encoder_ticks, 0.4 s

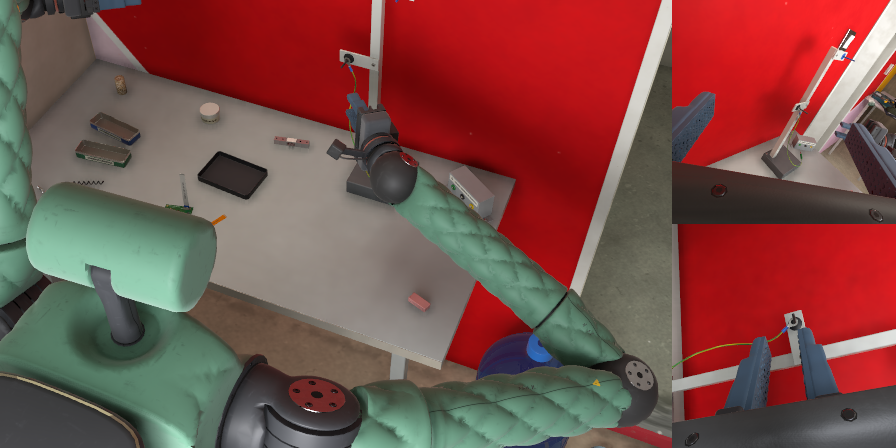R joints 62 49 -58 130 -157 39 -32, 735 -40 306, 74 67 -7, 10 -1 99, 24. L joints 160 4 145 117 -83 -89 55, 709 392 469, 64 -77 -7, -74 -64 20, 110. Torso joints 558. Camera -444 -506 1423, 61 26 -75, 39 -92 0
2756,2602,1383,3529,266,2497,1688,24,3864,2097,3701,3381,1103,1033,2677,110,558

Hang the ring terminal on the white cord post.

done
